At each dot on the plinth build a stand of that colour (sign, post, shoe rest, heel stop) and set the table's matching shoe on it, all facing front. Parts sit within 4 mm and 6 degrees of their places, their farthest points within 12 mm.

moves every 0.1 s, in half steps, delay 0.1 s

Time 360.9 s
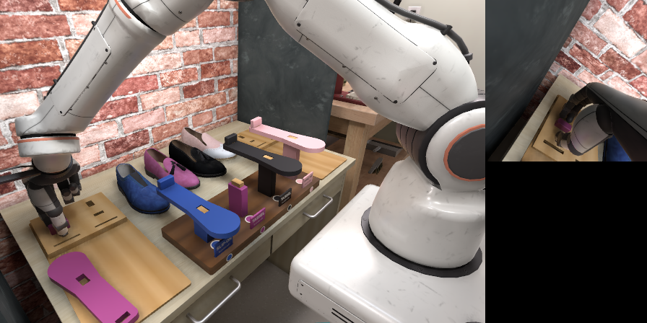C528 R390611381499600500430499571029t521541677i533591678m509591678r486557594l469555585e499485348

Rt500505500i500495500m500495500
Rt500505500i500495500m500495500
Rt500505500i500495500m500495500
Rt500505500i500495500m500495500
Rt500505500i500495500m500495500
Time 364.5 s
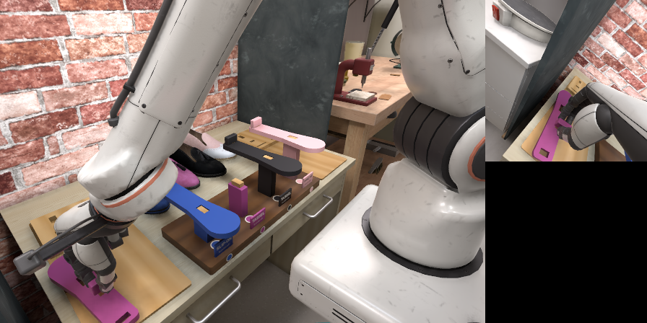C528 R441604331497600501421497561009t522552676i533582678m510582678r485560580l469559572e532457327

R533508472
R514504491
hold
hold
hold
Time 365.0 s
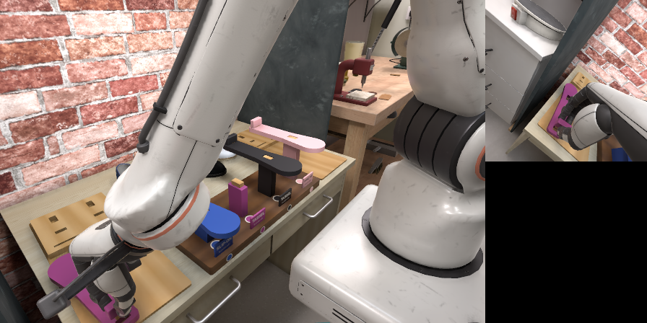C528 R446605325498600501420498560009t522552676i533582678m510582678r485560580l469559572e533457326

hold
hold
R500500500
hold
hold
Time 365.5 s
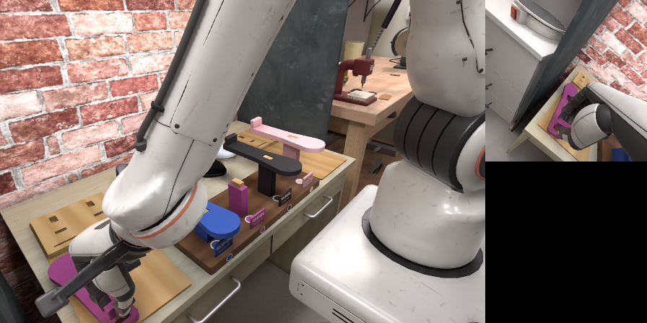C528 R446605325498600501420498560009t522552676i533582678m510582678r485560580l469559572e533457326

hold
R502506500
R504512501498498502500
R503514503
R503512503
R502510500
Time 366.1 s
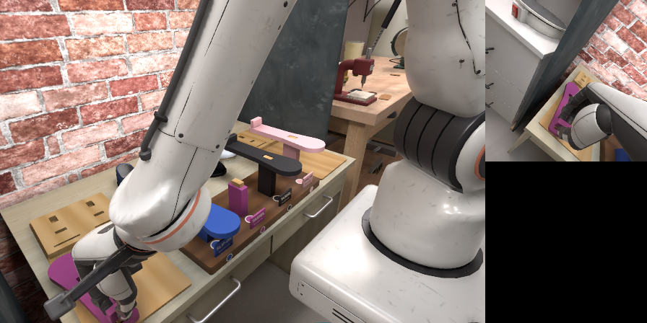C528 R446608325498600500420499560009t522552676i533582678m510582678r485560580l469559572e531458325

R502508500
R502510500
R502512500
R504510501
hold
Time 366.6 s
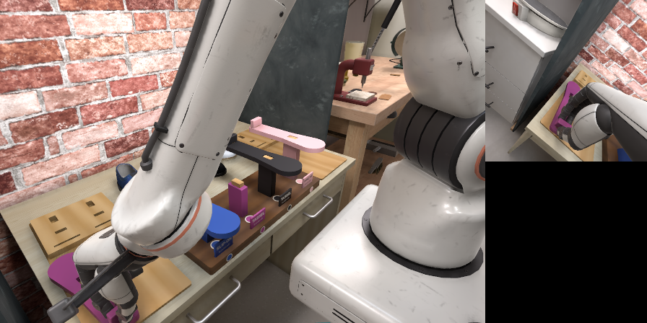C528 R446610325497600500420498560009t522551676i533582678m510581677r485560580l469559572e530459325

hold
R503510503
R503514503
R504516501
R504516501
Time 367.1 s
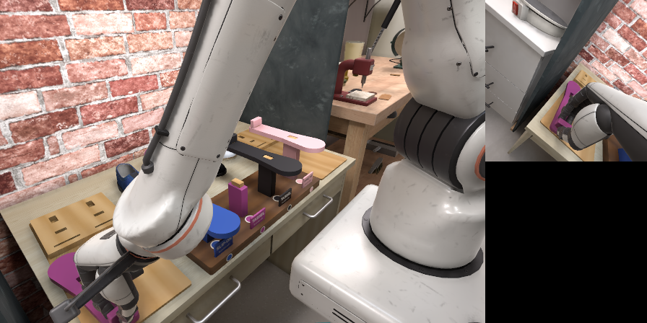C528 R446611325497600499420498560009t522551676i533582678m510581677r485560580l469559572e529459325

R504516501
R504516501
hold
Rt503527490m499488495r500501499
hold
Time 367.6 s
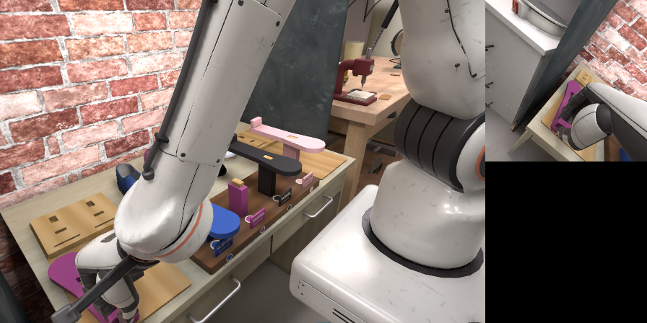C528 R446612325497600500420498560009t522551676i533581678m510581677r486561579l469559572e528460324

hold
R504508501t501514496i499493498m499494498
R504504501500498498500t500499500i500499500m500499500r500499500
Ri500501500m500501500
R504504501t500499500i500502500m500501500
R504500501t500499500i500503500m500502500
R504492501t500498499i500504500m500503499r500501500
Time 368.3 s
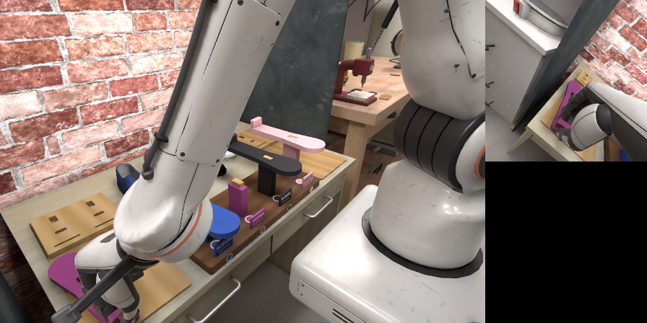C528 R446612325497600500419498559013t522548677i533582678m510583678r486560580l469559572e528460324

R502478500t500496499i500505500m500504499
R500468500500502500500t500497500r500500501l500499501
R500466500m500503501r500498506l500498505
R500468500r500498505
R500480500r500498509l501498508
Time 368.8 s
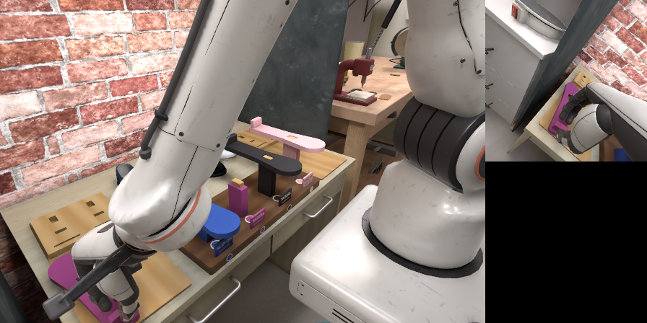C528 R446605325498600500420498560022t521545676i533588678m510588677r486559583l469557575e534456326

Rl501500505
R502500500i501500500m499501500r500499506l500500504
Rl500500502
Rr500500503l500500502
Rl501500502
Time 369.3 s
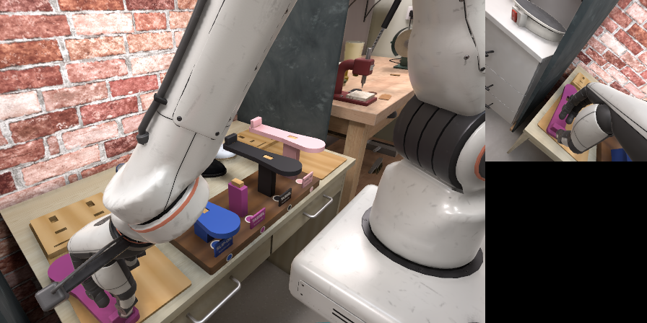C528 R446604325498600500420498560022t521545676i534588678m509589678r486557592l469556583e535456326

R497496503497496495500t500494500i500507500m500506500l501499502
R488494508494490491500t500488500i500512500m500511500
R479490512492482488500t500483500i500516500m500516500
R475488513493478486500t500483500i500517500m500517500
R473488513495474487500
